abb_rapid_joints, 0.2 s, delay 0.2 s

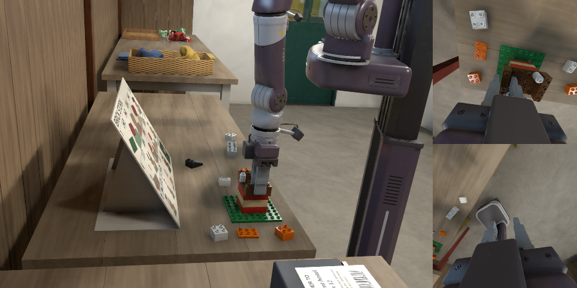R joints 38 -1 35 116 0 31 -18, 285 -362 323, 1 0 -100, -33 -94 0, 37. L joints 53 45 40 104 0 -9 -30, 221 404 87, 0 0 -100, 39 -92 0, 24. Torso joints 805. Base. Camera 142 1306 525, 19 -92 -35, -97 -23 7
T_ROB_R: MoveAbsJ [37.7,-1.4,34.8,115.6,0.1,30.6,-18.4], vmax, fine, tool0;
T_ROB_R: g_MoveTo 37.4;
T_ROB_L: MoveAbsJ [53.4,44.6,39.5,104.3,-0.2,-8.6,-30.1], vmax, fine, tool0;
T_ROB_L: g_MoveTo 24.4;
Set_torso [805.3];
Set_base [0.0,0.0,0.0];

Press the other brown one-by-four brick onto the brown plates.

T_ROB_L: MoveAbsJ [53.6,43.8,39.5,105.0,-1.2,-8.5,-29.4], vmax, fine, tool0;
T_ROB_L: g_MoveTo 29.4;
Set_base [-0.2,-0.1,0.0];
